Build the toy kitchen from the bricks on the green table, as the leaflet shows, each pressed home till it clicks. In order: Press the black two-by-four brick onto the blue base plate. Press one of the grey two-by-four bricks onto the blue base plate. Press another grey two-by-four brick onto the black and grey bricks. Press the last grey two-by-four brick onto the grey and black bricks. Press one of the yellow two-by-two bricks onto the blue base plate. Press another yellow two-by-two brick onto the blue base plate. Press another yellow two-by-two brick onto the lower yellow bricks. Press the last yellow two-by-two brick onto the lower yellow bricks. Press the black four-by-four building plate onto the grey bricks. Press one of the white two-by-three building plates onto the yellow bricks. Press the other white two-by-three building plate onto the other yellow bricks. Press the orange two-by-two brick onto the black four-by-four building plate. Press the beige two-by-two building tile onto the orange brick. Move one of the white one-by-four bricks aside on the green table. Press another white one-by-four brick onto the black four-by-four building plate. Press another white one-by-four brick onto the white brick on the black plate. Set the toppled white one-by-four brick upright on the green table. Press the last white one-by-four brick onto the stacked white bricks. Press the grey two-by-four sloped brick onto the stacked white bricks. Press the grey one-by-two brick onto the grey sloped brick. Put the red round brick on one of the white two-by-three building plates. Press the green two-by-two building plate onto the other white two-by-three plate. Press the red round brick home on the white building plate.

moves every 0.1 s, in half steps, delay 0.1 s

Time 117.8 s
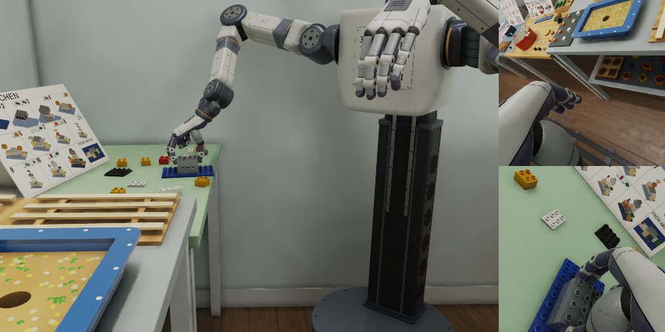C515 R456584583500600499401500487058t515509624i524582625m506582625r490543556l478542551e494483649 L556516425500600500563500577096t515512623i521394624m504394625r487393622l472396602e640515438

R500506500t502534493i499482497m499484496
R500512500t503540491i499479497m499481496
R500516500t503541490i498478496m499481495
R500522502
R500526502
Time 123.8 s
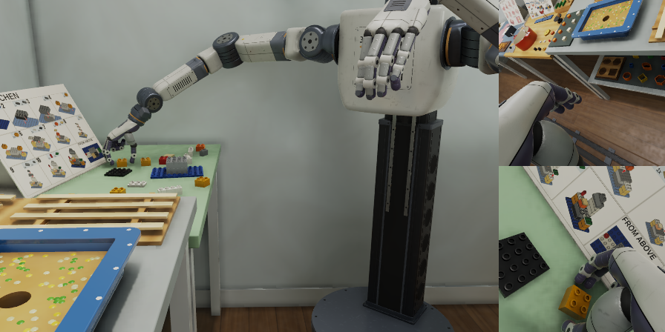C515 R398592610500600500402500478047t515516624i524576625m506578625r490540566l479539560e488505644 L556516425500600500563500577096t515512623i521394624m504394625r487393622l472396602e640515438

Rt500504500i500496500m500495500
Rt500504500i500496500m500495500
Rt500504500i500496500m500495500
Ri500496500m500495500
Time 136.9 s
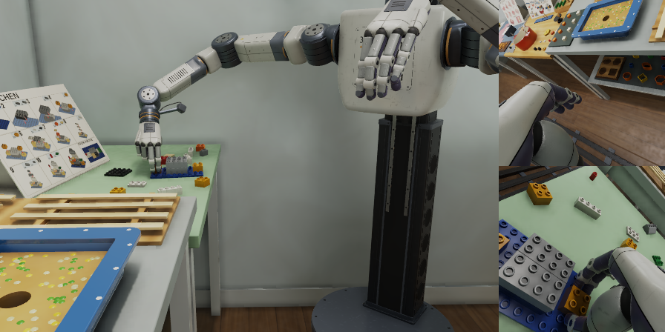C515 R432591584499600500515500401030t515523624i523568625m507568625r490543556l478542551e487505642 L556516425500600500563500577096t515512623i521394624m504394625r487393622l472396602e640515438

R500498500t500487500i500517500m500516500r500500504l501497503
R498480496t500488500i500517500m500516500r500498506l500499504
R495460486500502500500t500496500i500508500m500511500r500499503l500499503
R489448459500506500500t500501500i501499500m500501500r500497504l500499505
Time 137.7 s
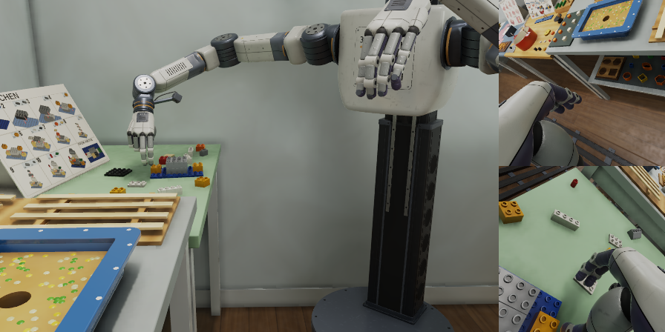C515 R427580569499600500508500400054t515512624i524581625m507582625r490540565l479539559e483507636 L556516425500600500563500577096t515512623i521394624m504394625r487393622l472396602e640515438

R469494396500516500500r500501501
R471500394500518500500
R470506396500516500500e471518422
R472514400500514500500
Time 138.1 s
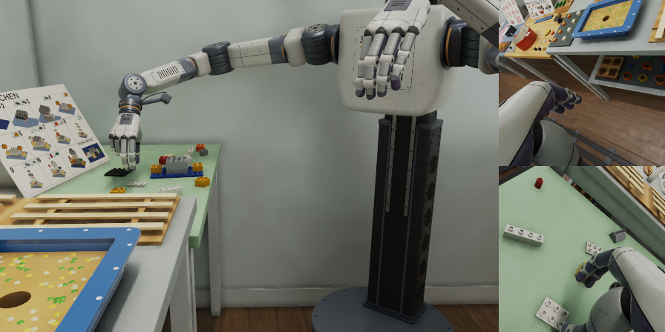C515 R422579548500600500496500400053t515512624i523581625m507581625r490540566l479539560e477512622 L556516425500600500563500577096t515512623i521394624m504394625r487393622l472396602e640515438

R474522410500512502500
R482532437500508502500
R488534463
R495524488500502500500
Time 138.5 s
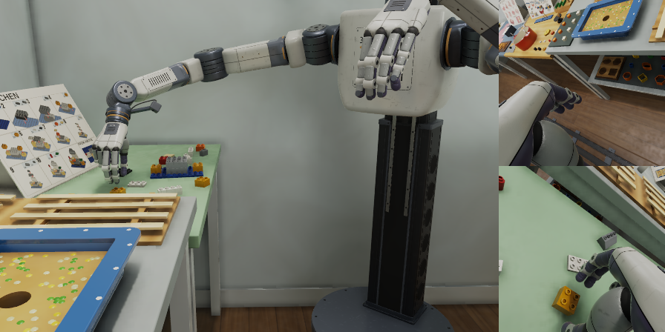C515 R417584532500600500489500401053t515513624i523581625m507581625r490540566l479539560e474516609 L556516425500600500563500577096t515512623i521394624m504394625r487393622l472396602e640515438

R500510496
hold
hold
R500508502t500505500i500495500m500495500
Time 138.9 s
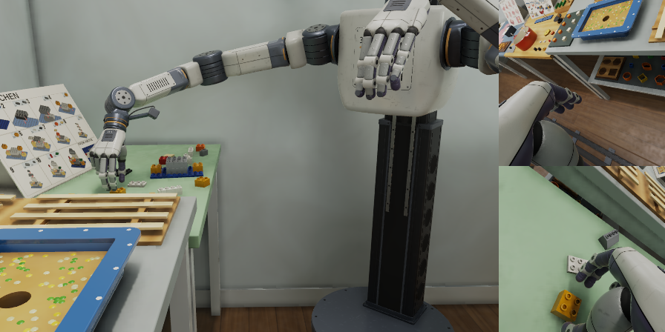C515 R417586531500600500489500401053t515513624i523581625m507581625r490540566l479539560e474517608 L556516425500600500563500577096t515512623i521394624m504394625r487393622l472396602e640515438

R500518504
R500524502m500495500
R500522500t500504500i500496500m500495500
R500518498t500504500i500496500m500495500
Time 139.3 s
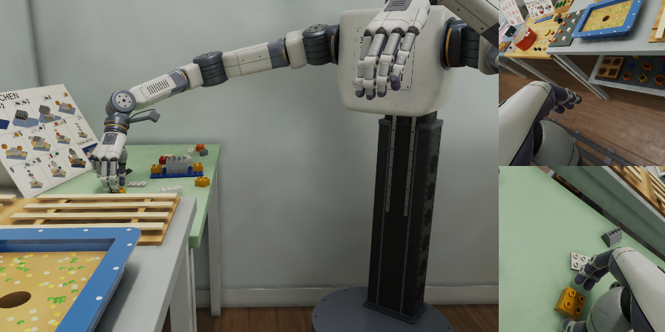C515 R417590531500600500489500401043t515518624i523575625m507575625r490540566l479539560e475519607 L556516425500600500563500577096t515512623i521394624m504394625r487393622l472396602e640515438

R500514500t500504500i500496500m500495500
Rt500504500i500496500m500495500
Rt500504500i500496500m500495500
Rt500505500i500496500m500495500
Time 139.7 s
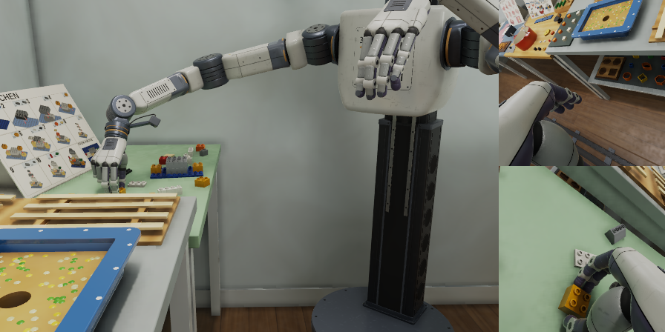C515 R417592531500600500488500401033t515522625i523571625m507569625r490540566l479539560e475520606 L556516425500600500563500577096t515512623i521394624m504394625r487393622l472396602e640515438

Rt500505500i500496500m500495500
Rt499500500m500501500
Rt500503499i500501500m500499499
Rt500511497i500498499m500495498r500500499l500500499
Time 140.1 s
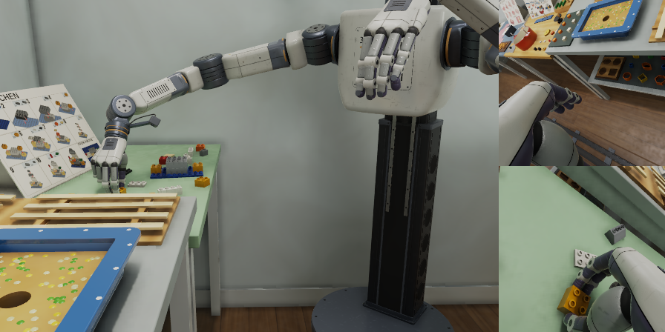C515 R417592531500600500489500401030t515523625i523568625m507567626r490540566l479539560e475520606 L556516425500600500563500577096t515512623i521394624m504394625r487393622l472396602e640515438

Rt502519495i499494498m499491497r500500497l500500497
Rt502522494i499490498m499488496l501500497
R502488502i499490498r500500497
R506468506r500500497l501501497
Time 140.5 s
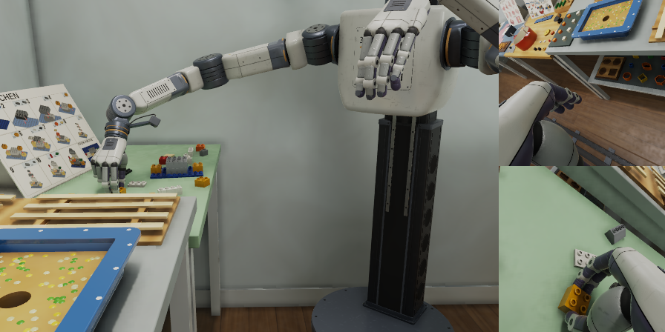C515 R417592531500600500489500401026t515526624i523568625m506567625r490540563l479539557e475520607 L556516425500600500563500577096t515512623i521394624m504394625r487393622l472396602e640515438

R519450521500498500500
R537442544498494500500r500500497l500500498
R554446566498492500500r500500497l500500498
R561454576500490500500
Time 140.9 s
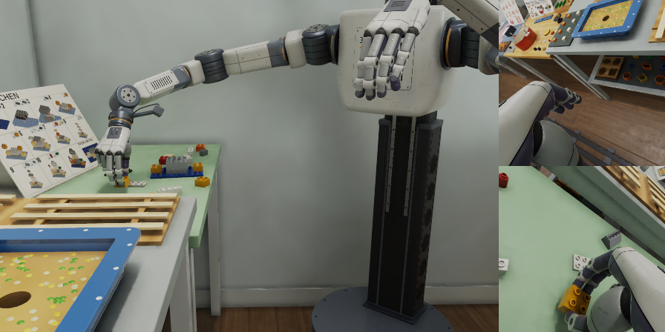C515 R422582537500600500491500400026t515526624i523567625m506566625r490540560l479539554e477513620 L556516425500600500563500577096t515512623i521394624m504394625r487393622l472396602e640515438

R565466580500488498500
R567474580500488498500r499501498l500501498
R569478581500488498500
R571482583500486498500
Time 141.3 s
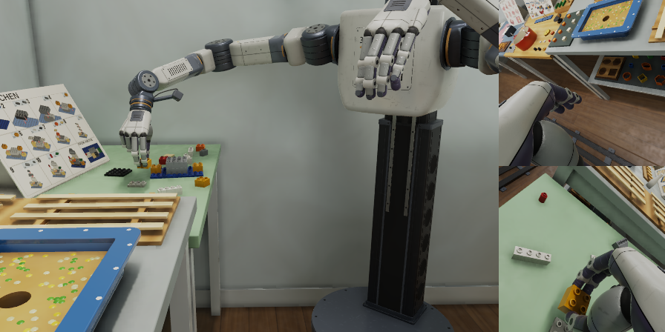C515 R436575555499600500500500400026t515526624i523567625m506566625r490541557l479540552e485505639 L556516425500600500563500577096t515512623i521394624m504394625r487393622l472396602e640515438

R571488585500486496500r500502499l500501499
R569494585500486496500
R569500585500488498500e554458560
R569506585500488498500e559460556
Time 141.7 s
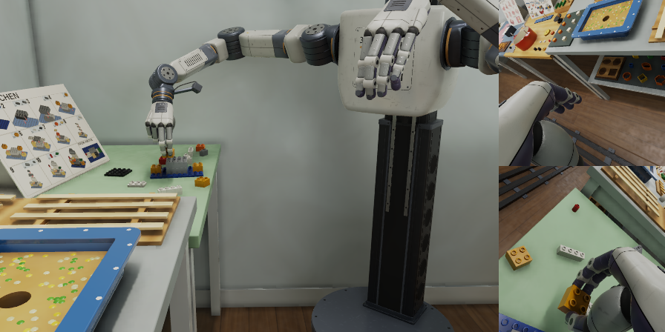C515 R450573572500600500509500400026t515526624i523567625m506566625r490543556l478541551e495496652 L556516425500600500563500577096t515512623i521394624m504394625r487393622l472396602e640515438

R567518580500490498500e555468548
R562532572500492498500e544478535
R545540553500494498500
R526546532
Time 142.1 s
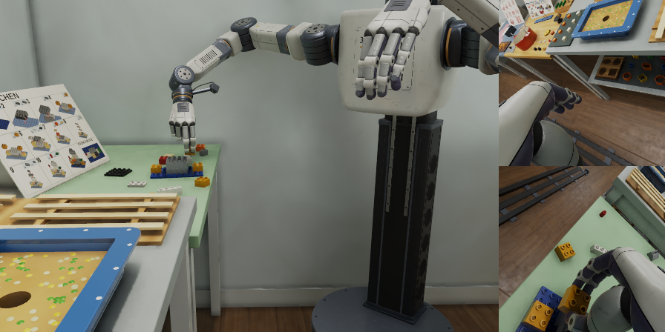C515 R461577585501600500514500401026t515526624i523567625m506566625r490543556l478541551e505491660 L556516425500600500563500577096t515512623i521394624m504394625r487393622l472396602e640515438

R509536515500496500500
R502520504500498500500
hold
hold
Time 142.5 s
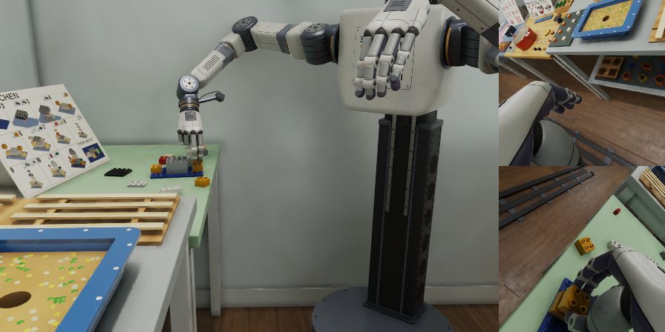C515 R463583588501600500516500401026t515526624i523567625m506566625r490543556l478541551e504491660 L556516425500600500563500577096t515512623i521394624m504394625r487393622l472396602e640515438

hold
R498504500498498500500
R498508500496496500500
R500510500
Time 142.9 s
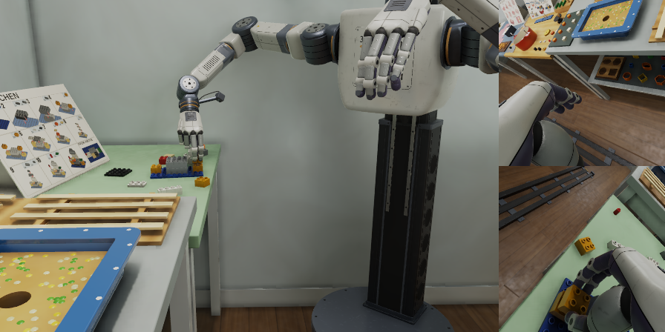C515 R463584588501600499517498401026t515526624i523567625m506566625r490543556l478541551e504492659 L556516425500600500563500577096t515512623i521394624m504394625r487393622l472396602e640515438

R500510500
hold
hold
hold
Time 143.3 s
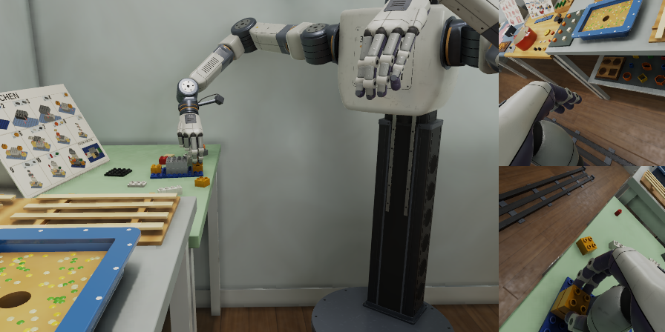C515 R463585588501600498517498402026t515526624i524567625m506566625r490543556l478541551e503492659 L556516425500600500563500577096t515512623i521394624m504394625r487393622l472396602e640515438

R500506500t502528491i498487496m500486494
R500510500t502529490i498486496m500485494
R500514500t502530489i498485495m499484493
R500516500m499484494
R500518502
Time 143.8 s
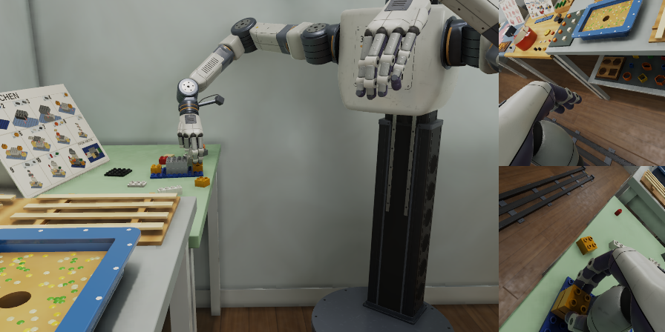C515 R463585588501600498517498402026t515526624i523567625m507566625r490543556l478541551e503492659 L556516425500600500563500577096t515512623i521394624m504394625r487393622l472396602e640515438

R500516502
R500516502
R500518502
R500520502
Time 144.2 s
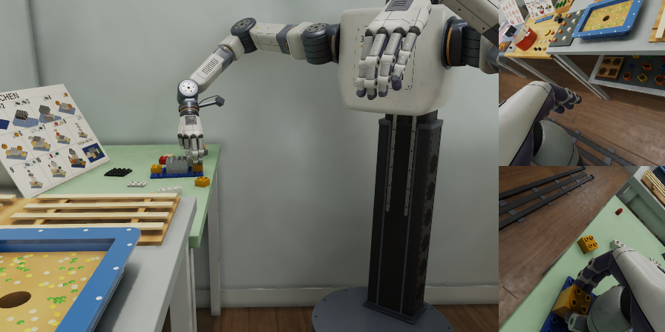C515 R463586588501600498517498402025t515526624i523566624m507566625r490543556l478541551e503493659 L557516425500600500563500577096t515512623i521394624m504394625r487393622l472396602e640515438

Rt503531489i499487496
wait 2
R498502502t501516496i499493499m499492498
R500502502t499500500i499500500m500499500
Rt500498500i500502500m500502500
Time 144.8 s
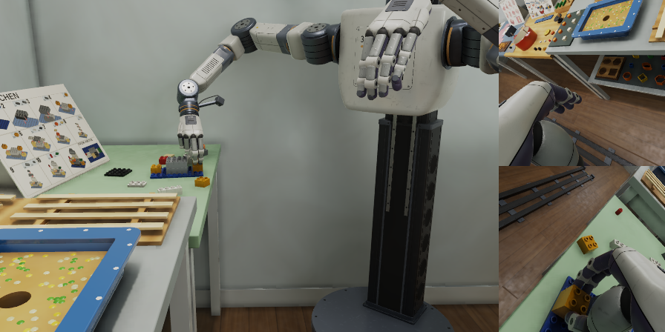C515 R463586588501600498517498402027t515525624i523567625m507566625r490543556l478541551e503493659 L556516425500600500563500577096t515512623i521394624m504394625r487393622l472396602e640515438

Rt500496500i500504500m500504500
R500502502t500493500i500508500m500509500r500499502l500499501
R500494500i500508500m500509500r500497503l500498505
R500476500t500496500i500504500m499505500r500498506l500499504
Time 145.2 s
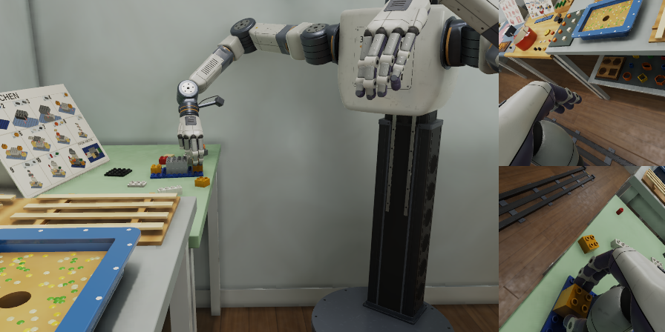C515 R463585588501600498517498402043t515518624i523576625m507576625r490540558l478540554e503492659 L556516425500600500563500577096t515512623i521394624m504394625r487393622l472396602e640515438

R500458500t500499500r500499504
R500450500l501499504
R500456500r500500502l501499504
R500472500r500500502l501499504
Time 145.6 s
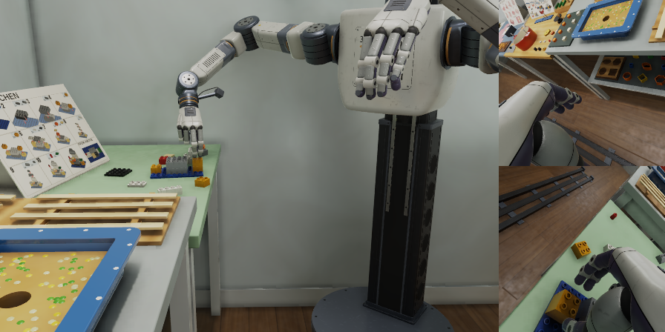C515 R463576588501600498518498402044t515517624i523576625m506576625r490540563l479539558e506490661 L556516425500600500563500577096t515512623i521394624m504394625r487393622l472396602e640515438

Rr500500502
Rr500500502
Rr500500502
Rr500500502
B502502498
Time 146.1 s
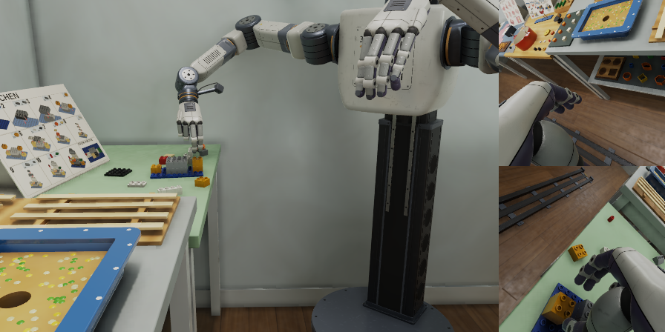C515 R463576588501600498517498402044t515517624i523576625m506576625r490540566l479539560e507490661 L556516425500600500563500577096t515512623i521394624m504394625r487393622l472396602e640515438

B509508493
B519516485
B529524478
B536531472
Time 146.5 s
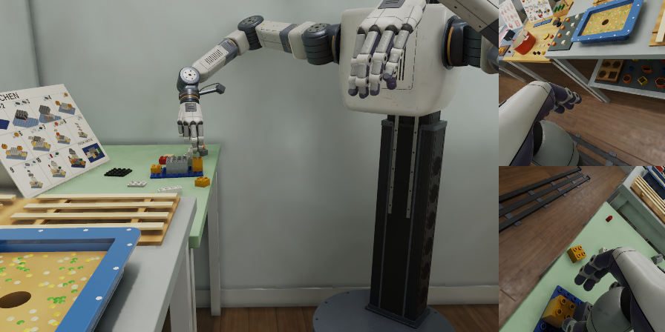C515 R464576585501600498513497401044t515517624i523576625m506576625r490540566l479539560e510490656 L550515419500600500566500575096t515512623i521394624m504394625r487393622l472396602e634515428

B541537467
B544542463
B545545462
B543546462
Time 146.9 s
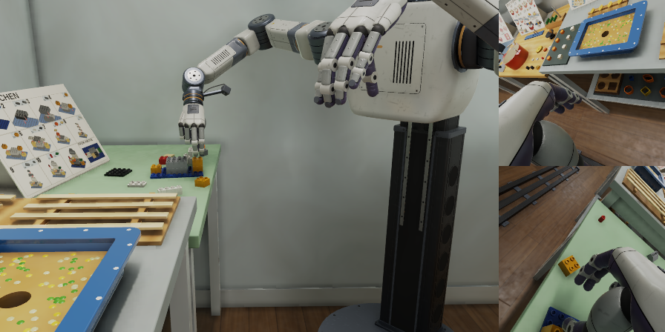C515 R468576573501600498501498400044t515517624i523576625m506576625r490540566l479539560e521490641 L534516397500600500575500566096t515512623i521394624m504394625r487393622l472396602e620515400

B539544465
B535541468
B528535473
B520527479
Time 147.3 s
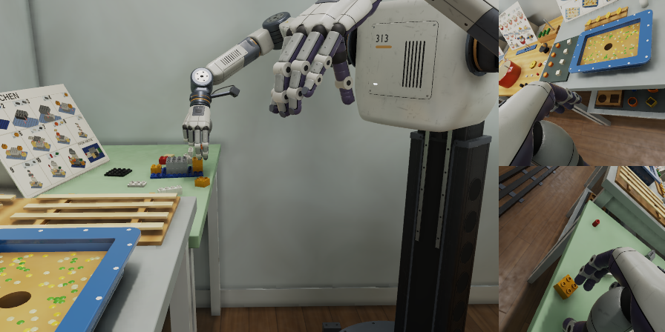C515 R472576564501600498493498400044t515517624i523576625m506576625r490540566l479539560e532490626 L523516384500600500580500560096t515512623i521394624m504394625r487393622l472396602e607515377

B513518486
B506508494
hold
hold
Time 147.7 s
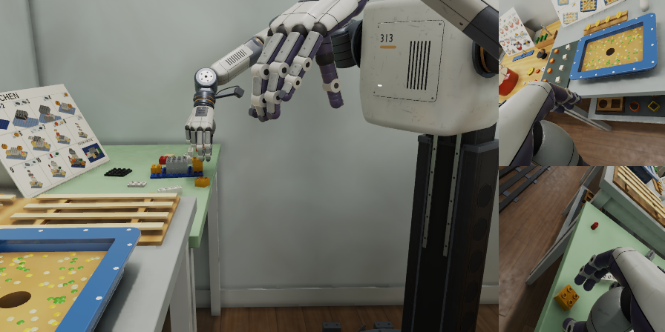C515 R474576562501600498491498400044t515517624i523576625m506576625r490540566l479539560e535490621 L520516380500600500582500558096t515512623i521394624m504394625r487393622l472396602e604515371

hold
hold
hold
R495494484500510500500t500496500i500505500m500505500 B500500500
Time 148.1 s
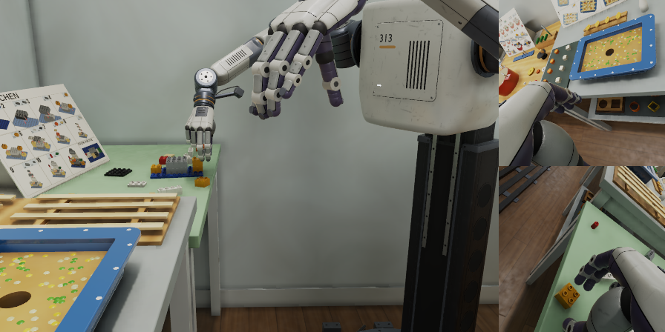C515 R474576562501600498491498400044t515517624i523576625m506576625r490540566l479539560e535490622 L520516381500600500582500558096t515512623i521394624m504394625r487393622l472396602e604515371

R488494471502522500500
R484516461504538500500t500496500
R484544461504546500500
R490554469502538502500
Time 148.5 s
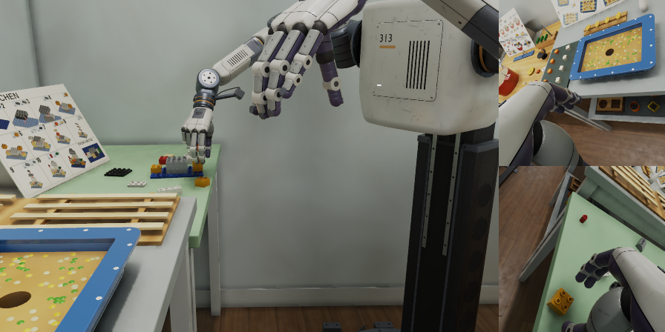C515 R471579556501600500469500405053t515513624i523581625m506581625r490540566l479539560e532489620 L520516381500600500582500558096t515512623i521394624m504394625r487393622l472396602e604515371

R495548484500524502500
R500528498500512502500
hold
hold
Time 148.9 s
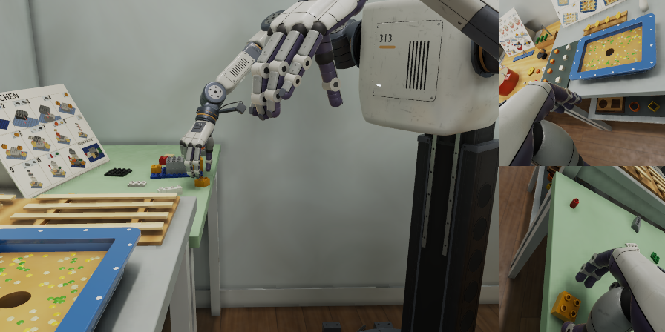C515 R471585554500600500458500409053t515513624i523581625m506581625r490540566l479539560e529489619 L520516381500600500582500558096t515512623i521394624m504394625r487393622l472396602e604515371

hold
hold
R498510500t500506500i500495500m500495500
R498520500
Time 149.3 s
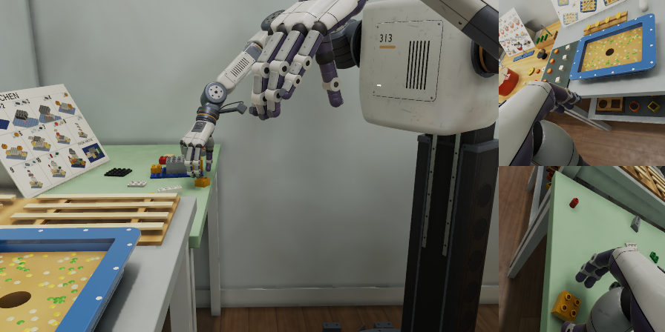C515 R471586554500600500458500409051t515514624i523580625m506580625r490540566l479539560e529489619 L520516381500600500582500558096t515512623i521394624m504394625r487393622l472396602e604515371

R498526500t500506500m500495500
R498524500t500504500i500496500m500495500
R500520500t500503500i500496500m500495500
R500514500t500503500i500496500m500495500
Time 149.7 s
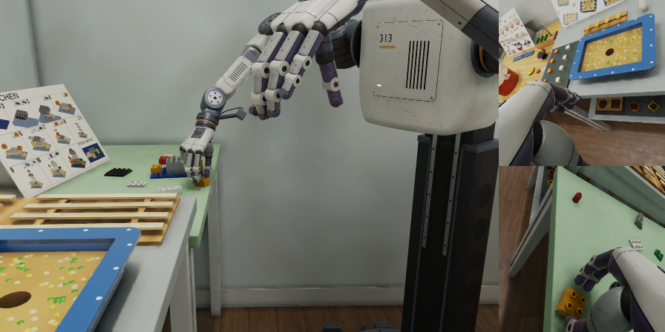C515 R470591554500600500458500409038t515520624i523574625m506573625r490540566l479539560e527492618 L520516381500600500582500558096t515512623i521394624m504394625r487393622l472396602e604515371

R500508502t500504500i501496500m500495500
Ri501496500m500495500
Rt500504500i500496500m500495500
Rt500504500i500496500m500495500
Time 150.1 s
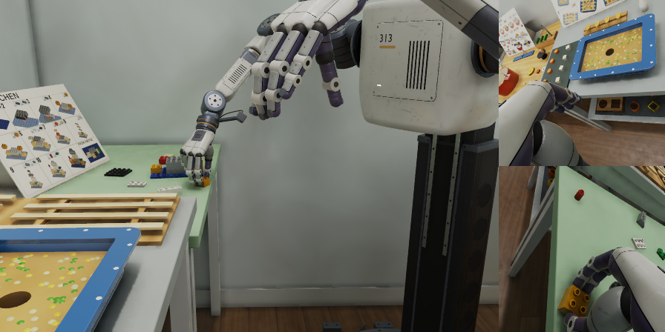C515 R470592554500600500458500409030t515523624i524569625m506568626r490540566l479539560e526492618 L520516381500600500582500558096t515512623i521394624m504394625r487393622l472396602e604515371

Rt500499500i500496500m500500499
Rt500502499i500501500m500498499
Rt500510498i499498499m500495498r500500499l500501499
R500500500t501519495i499494498m500491497r500500497l500500497
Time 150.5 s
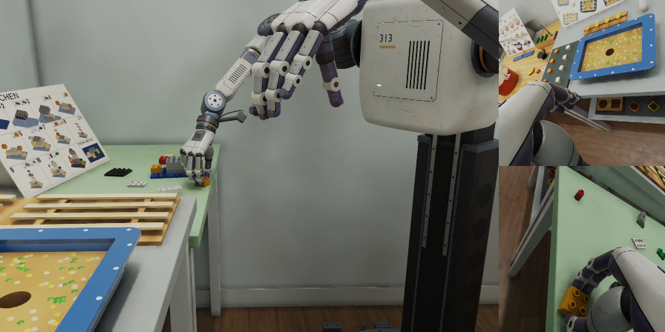C515 R470592554500600500458500409029t515524624i524568625m506567625r490540566l479539559e526492618 L520516381500600500582500558096t515512623i521394624m504394625r487393622l472396602e604515371

Rt502523494i499490498m500489496l501500497
R500488500500498500500t502521494r500500497l501500497
R498466502500496500500r500500497l501501497
R485444509500490500500r500500497
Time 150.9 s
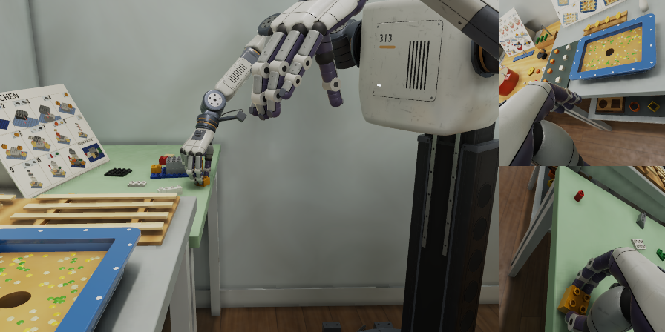C515 R470587555500600500460500408026t515526624i524567625m507567625r490540561l479540555e527491619 L520516381500600500582500558096t515512623i521394624m504394625r487393622l472396602e604515371

R468428524500482500500r500500497l500500498
R447432539500474498500r500500497l500500498
R433446552500470498500
R422468557500466498500
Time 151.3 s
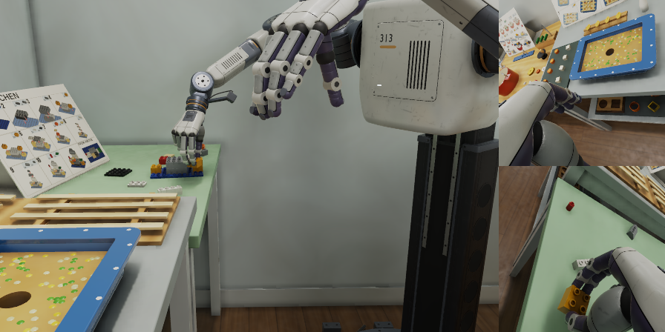C515 R459575563500600500477500403026t515526624i524567625m507567625r491540558l479540553e528492619 L520516381500600500582500558096t515512623i521394624m504394625r487393622l472396602e604515371

R416482563498464500500i498491497r500501498l500501499
R416496565500464500500
R416508565500466500500
R418518561502468498500m499489496r499501499l500501499
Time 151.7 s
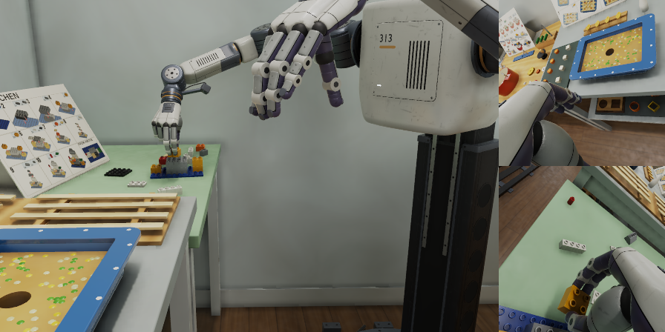C515 R444574574500600499499499400026t515526624i523567625m507567625r491541557l479541552e516500612 L520516381500600500582500558096t515512623i521394624m504394625r487393622l472396602e604515371

R426528555502474498500
R441536544502480500500
R464540530502486500500r500502499
R483534515
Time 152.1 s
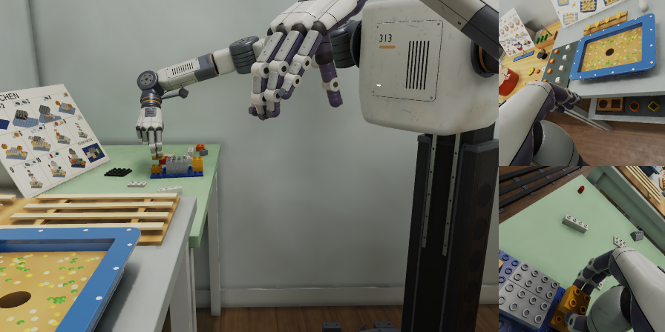C515 R432580583501600499514499401026t516526624i523567625m506566625r490542556l478542551e501510598 L520516381500600500582500558096t515512623i521394624m504394625r487393622l472396602e604515371

R496520506502498500500
hold
hold
R500502502500498500500
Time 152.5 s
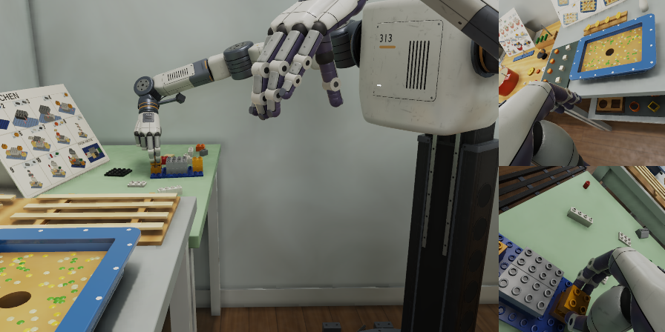C515 R432583583501600500515499401026t516526624i523567625m506566625r490543556l478542551e500511596 L520516381500600500582500558096t515512623i521394624m504394625r487393622l472396602e604515371

R500506502500496502500
R500510502
R500508502
R500506500
